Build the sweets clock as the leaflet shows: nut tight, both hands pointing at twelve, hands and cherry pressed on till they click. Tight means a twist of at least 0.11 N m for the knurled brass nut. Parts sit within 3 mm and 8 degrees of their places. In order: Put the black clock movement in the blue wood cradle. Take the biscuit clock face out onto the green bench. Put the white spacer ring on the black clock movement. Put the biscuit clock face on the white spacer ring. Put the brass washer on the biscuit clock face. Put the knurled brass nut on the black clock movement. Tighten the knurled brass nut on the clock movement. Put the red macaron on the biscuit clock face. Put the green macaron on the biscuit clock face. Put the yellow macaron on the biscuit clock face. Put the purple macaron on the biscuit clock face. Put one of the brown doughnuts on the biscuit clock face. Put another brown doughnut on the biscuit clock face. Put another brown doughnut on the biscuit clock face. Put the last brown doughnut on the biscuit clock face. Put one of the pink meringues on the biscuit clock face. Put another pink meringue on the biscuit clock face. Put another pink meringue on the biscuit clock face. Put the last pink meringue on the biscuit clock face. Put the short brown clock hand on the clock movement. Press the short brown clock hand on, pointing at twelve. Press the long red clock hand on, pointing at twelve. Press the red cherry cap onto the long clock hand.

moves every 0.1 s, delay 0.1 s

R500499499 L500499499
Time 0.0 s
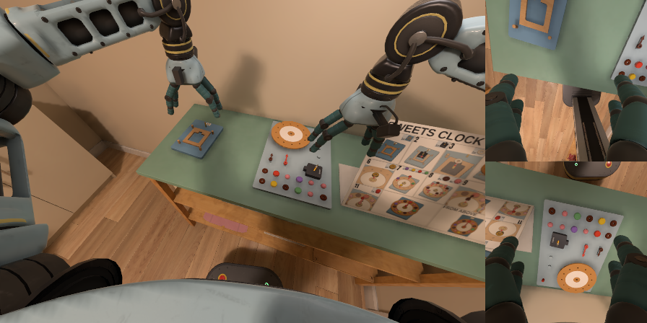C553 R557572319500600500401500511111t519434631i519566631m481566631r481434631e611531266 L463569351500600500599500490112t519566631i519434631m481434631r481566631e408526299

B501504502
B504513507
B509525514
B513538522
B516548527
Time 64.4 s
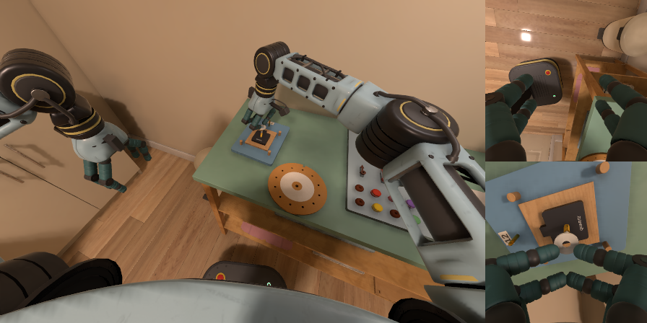C553 R510597365491599508434500425013t519486609i519515609m481506608r481494608e562548299 L426584308500600500528500596079t519547631i519452631m481452631r481548631e372549257

R501512499
R501510499
R501508498
R501506498
R501506499
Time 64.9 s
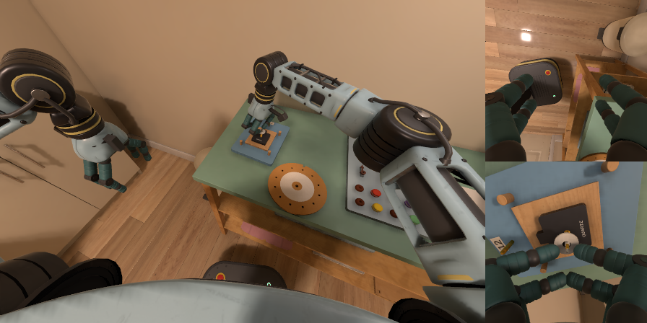C553 R510602365491599508434500425013t519486609i519515609m481506608r481494608e562550299 L426584308500600500528500596079t519547631i519452631m481452631r481548631e372549257

R501507499
R501509499
R501509499
R501508499
R501506499
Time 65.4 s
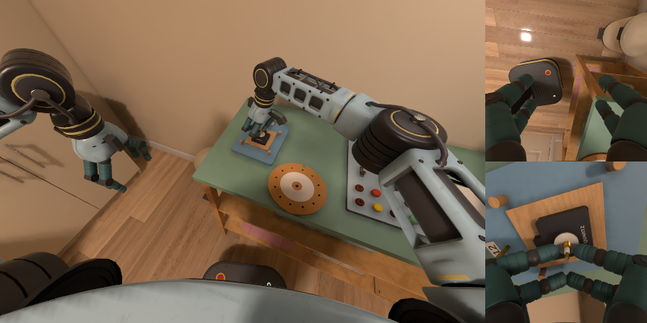C553 R510606365491599508434500425013t519486609i519515609m481506608r481494608e562552299 L426584308500600500528500596079t519547631i519452631m481452631r481548631e372549257

R501504499
hold
hold
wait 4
R502500498
hold
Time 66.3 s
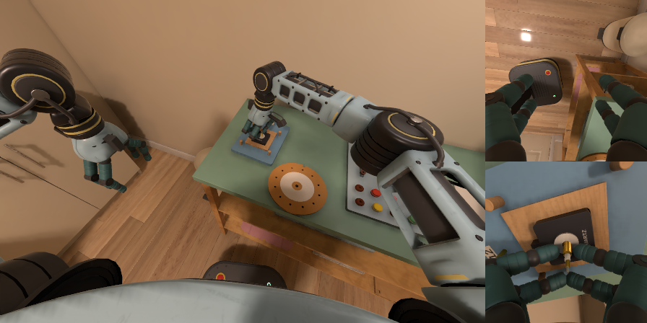C553 R510607365491599508434500425013t519486609i519515609m481506608r481494608e562552299 L426584308500600500528500596079t519547631i519452631m481452631r481548631e372549257

hold
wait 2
Lt500503501i500497501m500497501r500503501
Lt500509501i500491501m500491501r500509501
Lt500512501i500486500m500486500r500514500
Lt500512500i500485499m500485499r500515499
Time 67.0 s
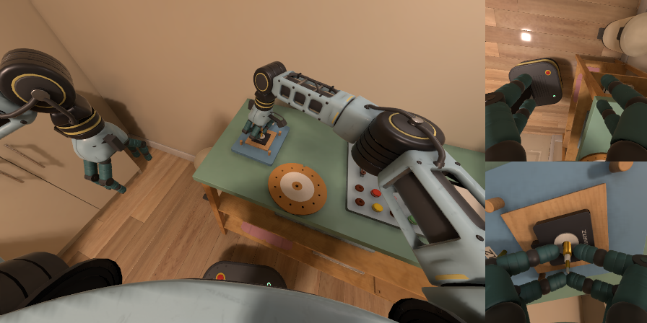C553 R510607365491599508434500425013t519486609i519515609m481506608r481494608e562552299 L426584308500600500528500596091t519554632i519447632m481447632r481553632e372549257

Lt500510499
hold
hold
hold
R501499499500500500500t500501499i500497497m500499499r500501499 L508499500t500494500i500506500m500507500r500493500
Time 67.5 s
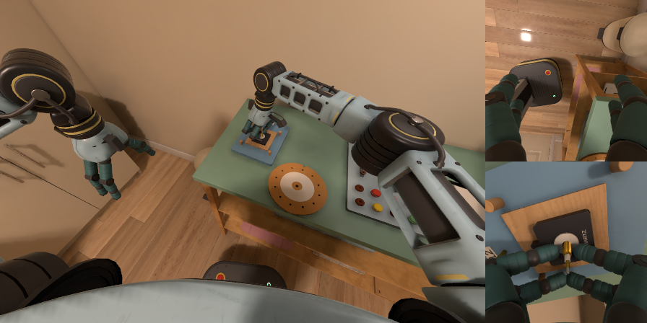C553 R510607365491599508434500425013t519486609i519515609m481506608r481494608e562552299 L426584308500600500528500596112t519566631i519434631m481434631r481566631e372549257

Rt500501500i500499499r500501500 L517499501500499500500t500488500i500512500m500513500r500487500
Rt500499500i500501500m500501500r500499500 L532499503499495500500t500488500i500512500m500512500r500488500
Rt500497500i500504500m500503500r500497500 L543499504499491500500t500489500i500511500m500512500r500488500
Rt500494500i500506500m500505500r500495500 L550500505498486500500t500488499i500511500m500512499r500488500
R501497499t500488503i500512504m500518502r500482502 L553500505497482500500t500488493i500511496m500512494r500488494
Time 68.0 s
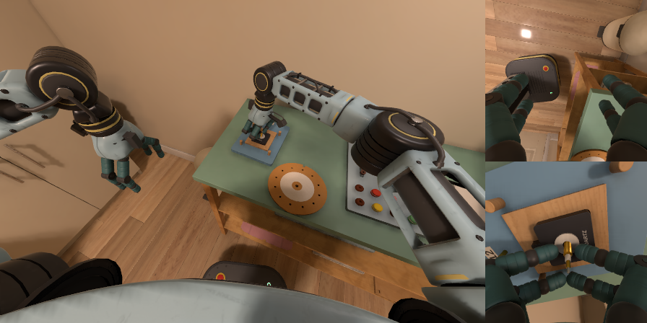C553 R510607365491599508433500425019t519483609i519518609m481509608r481491608e562552299 L438584310499600499519501598083t519548631i519450631m481451631r481549631e376542268

R501489498t500491502i500508502 L554500505497478500500t500487487i500511491m500513488r500488489e529473545
R503480496500501500500t500493501r500487502 L555499505497476499500t500485483i500515485m500517483r500483483
R510471487499505500500t500498500e517482497 L557499505497474499500t500487486i500515484m500514485r500486485
R519466475498510501500m500503500e533481495 L559499505496473499500t500494494i500512487r500490489
R529470464496518501500 L562500506496472498500t500497496i500505494r500496495
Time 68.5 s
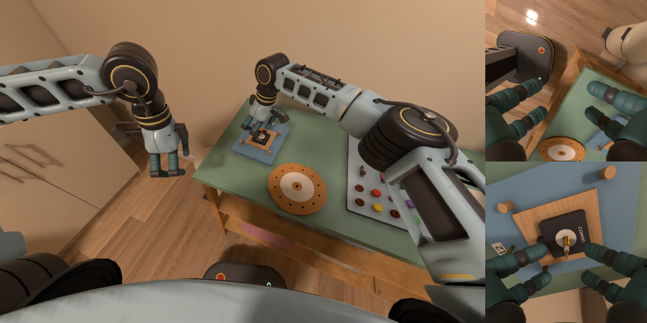C553 R513599361491599508430500429036t519473611i519526611m481526611r481475611e567548298 L461584312500600494486506599041t519528612i519471614m481472613r481528613e390532286

R535479456495524502500r500499500 L565500506496470498500t500499498i500503496r500498497
R540489451494529503500 L568500507496469497500t500497499i500504499m500504499r500496499
R542495447493532504500 L570500507496468497500t500499500i500501499m500500499r500500499
R545498443493535504500 L572501507496467496500t500501500e556489525
R547499440492536505500e560500460 L573503507497466496500t500501500
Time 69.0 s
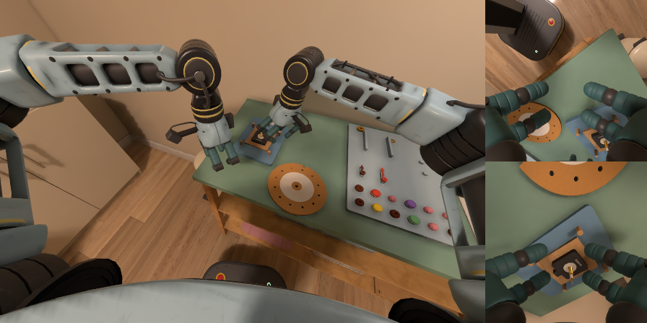C553 R528594342489599506408493462036t519474611i519526611m481526611r481474611e592546289 L488584315506599488446513583036t519526611i519474611m481474611r481526611e411526300

R550500437493538506500 L572508507497466495500
R551501434493540507500 L570515507497466495500
R552505433494541508500 L564526506498467495500
R550510434494540508500 L556536505499470495500
R541521444495532506500 L542543504500477495500
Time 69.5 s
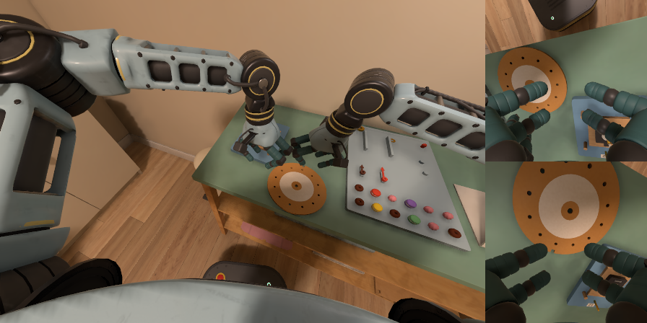C553 R548595317482598507403481517036t519474611i519526611m481526611r481474611e616548263 L515592318515598489415519549037t519526611i519473611m481474611r481526611e433526306

R530530458496523504500 L527544502500485496500
R517531474497513502500 L513537502500492497500
R508526487498507501500 L504526501
R502515494 L500515500
hold
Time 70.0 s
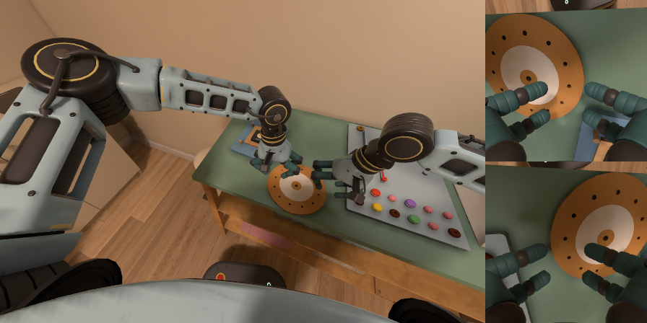C553 R557605306480598508410478537036t519474611i519526611m481526611r481474611e622552248 L523605319520598491410522537037t519526611i519473611m481474611r481526611e439532309

R500502498500500500500 L499502499
hold
hold
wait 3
R497499500 L498500499
hold
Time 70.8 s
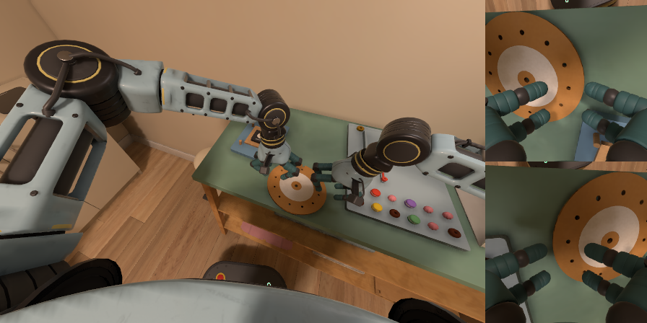C553 R557606306480598508410478537036t519474611i519526611m481526611r481474611e622552248 L523606319520598491410522538037t519526611i519473611m481474611r481526611e439532309

L497500500
L498499500
hold
hold
hold
R497505498 L499505497500499500500
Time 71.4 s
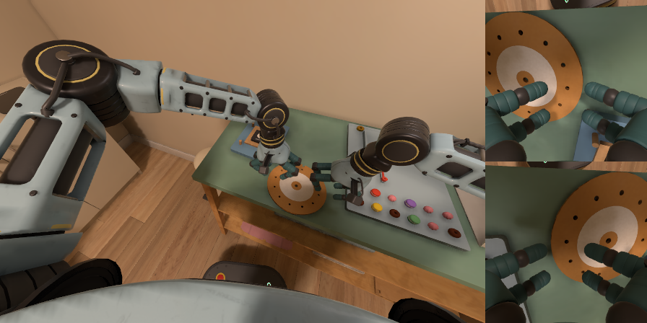C553 R556606306480598508410478537036t519474611i519526611m481526611r481474611e622552249 L522606320520598491410522538037t519526611i519473611m481474611r481526611e439532309

R495510497 L499510496
R495514497 L499514496
R497514498 L499515498
R499513499 L499513499
R499510499 L499510499
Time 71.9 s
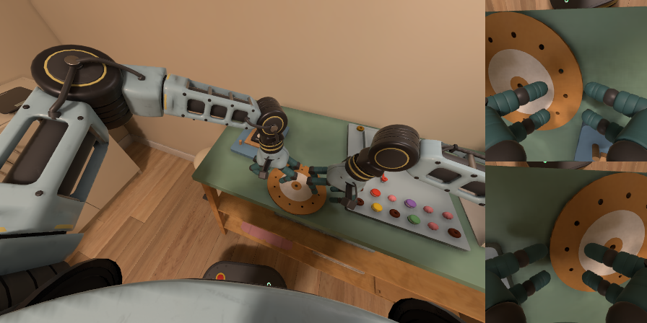C553 R555611306480598508410478537036t519474611i519526611m481526611r481474611e622553249 L522611319520598491410522537037t519526611i519473611m481474611r481526611e440534309

R498507500 L500507499
R496504500 L501504498
R495502501 L502502498
R495500501 L503500497
R495499501 L503500497
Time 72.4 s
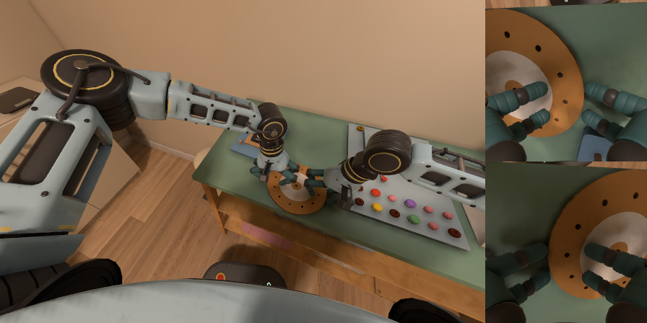C553 R554613306480598508410478537036t519474611i519526611m481526611r481474611e622554250 L523613318520598491410522537037t519526611i519473611m481474611r481526611e441535310

R496499500 L503499498
R496499501 L503499498
R495499501 L503499497
L503499497
R496498500t500501499 L502498498
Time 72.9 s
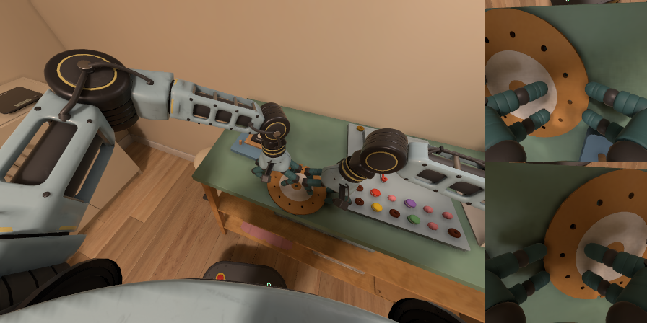C553 R553613306480598508410478538037t519473611i519526611m481526611r481473611e621554252 L524613318520598492409521537037t519527611i519473611m481474611r481527611e442535310

R497495500 L502495498
R497492500r500501499 L502492498r500499499
R497487500 L501487498t500498499i500502499m500502499r500497499
R497482500t500502499i500498499m500498499r500503499 L501483497t500496498i500505498m500506498r500494498
R497477500t500504499i500495498m500495498r500506498e500491502 L501477497t500494497i500508497m500508497r500491496
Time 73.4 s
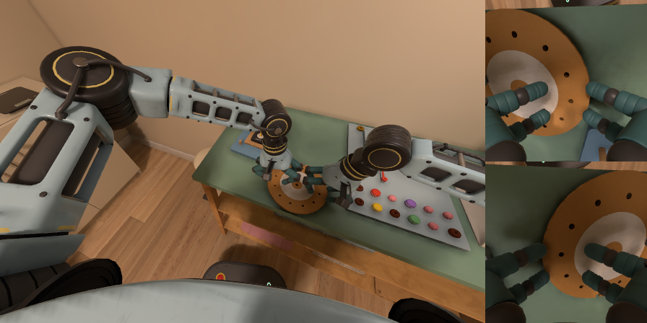C553 R553609306480598508410478537037t519473612i519526611m481526610r481473612e621553252 L524610318520598492409521537036t519528612i519475610m481475610r481527612e441533309

R497473500t500504498i500494497m500494497r500507497 L501473498
R497470500i500496498m500496498 L501470498t500496498i500502499m500501499r500494497
R496470500i500499500m500499500r500505498 L501470498t500498500i500498501m500498501r500496499
R496472500t500503499i500502501m500501501r500504499 L502471498t500499500i500496502m500496502r500497500
R497475500t500502499m500502501r500503499 L502475497i500496502m500496502r500498500
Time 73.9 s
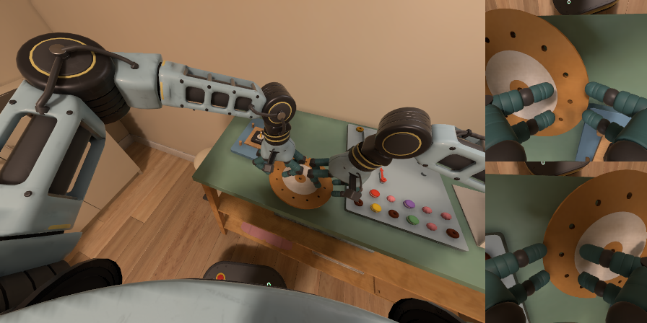C553 R553599306480598508410478538032t519473611i519522609m481522609r481473611e621551252 L524599318520598492409522537033t519527612i519479609m481479609r481527612e440529308

R497480500i500503501m500503501r500502499 L501480498i500497501
R497485500t500501499 L501485498t500498499i500497501m500498501r500498499
Ri500502501m500502501r500501499 Lt500499499m500498500
Rt500501500i500502501 L501495498
Rm500501501r500501500 Lt500497498i500501499m500501499r500496498
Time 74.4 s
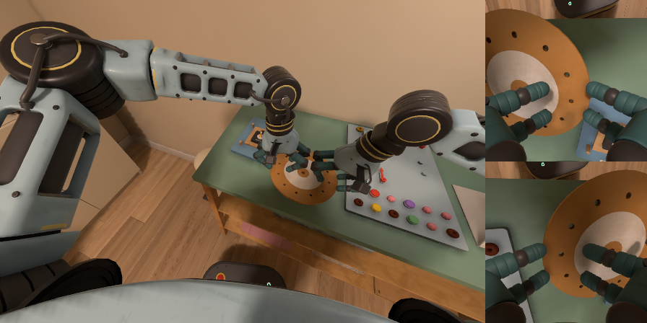C553 R553594306480598508410478538035t519473612i519524610m481524610r481473612e621549252 L524594318520598492409521537037t519528612i519475611m481475610r481528612e439527307

Rt500502499i500499500r500502499 Lt500495498i500505498m500505498r500493497
Rt500504498i500497499m500497499r500506498 Lt500494497i500506497m500506497r500491496
R498499499501499500500t500506497i500494497m500494497r500509496 Lt500495498m500504499r500492497
Rt500507496i500494497m500494497 Lt500497499i500499500m500500501r500495498
R497499500t500505498i500498499m500498499r500507497 Lt500498500m500497502r500497499
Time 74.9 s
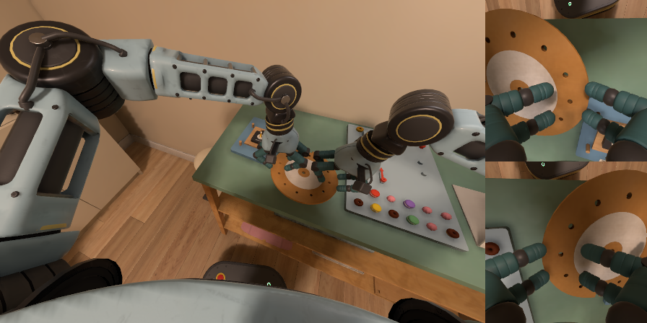C553 R553594306480598508410478537031t519473611i519521608m481520608r481473612e621549252 L524594318520598492409521537031t519527611i519480608m481480608r481527611e439527307

Rt500503499i500502501m500502501r500505498 Lt500499500i500496502
R496499501t500501500i500504502m500504502r500502499 L501499499i500496502m500496501r500498499
R496498503i500504502 L501498501
R497498508i500503501m500503501r500502499 L501498506t500499499r500498499
R497497515t500501500 L500498513t500498499r500497499
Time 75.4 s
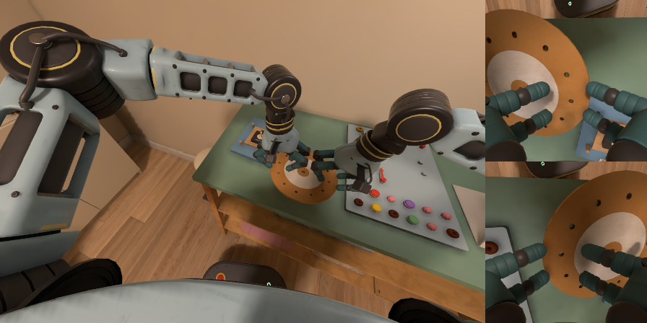C553 R553593307480598508410478537035t519473612i519524610m481523610r481472612e621549253 L524593319520598492409522537036t519528612i519475611m481476610r481528612e439527307

R496498523i500502501m500502501 L500498521t500497498i500502499m500502499r500495497
R495499529r500501500 L499499528501500499500t500495498i500504499m500504499r500493497
R495499534t500502499i500501500m500501500r500503499e488495525 L498499532i500504498m500504498
R495499536501500499500t500504498i500497499m500497499r500506497e487495526 L498499534t500497499i500502500m500501500r500495498
R495498537t500507496i500494497m500494497r500510495 L499499535t500498499i500499500m500499500r500496498
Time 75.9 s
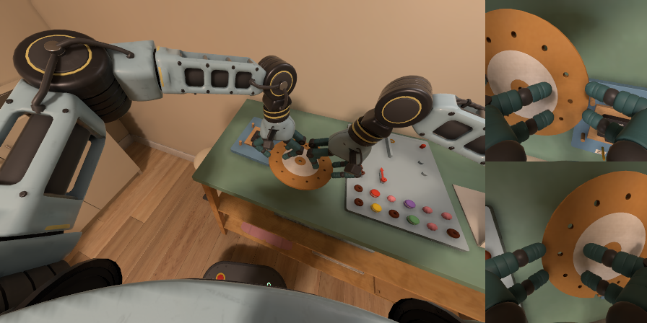C553 R552592319480598508409479537036t519472612i519525610m481524610r481472612e617547261 L524592330520598492410522537032t519527611i519478609m481479609r481527611e441530308

R495498537i500494497m500494497 L499499535t500499500i500497501m500498501r500497499
R495499537t500505497i500497498m500497498r500508496 L499500535501500499500m500497501r500498499
R495499537t500503499i500501500m500501500r500505498 L499500535i500497501
R494499536t500502500i500503501m500503501r500503499 L499500534m500498501
R494499534502500499500t500501500r500502500 L499499532t500498499
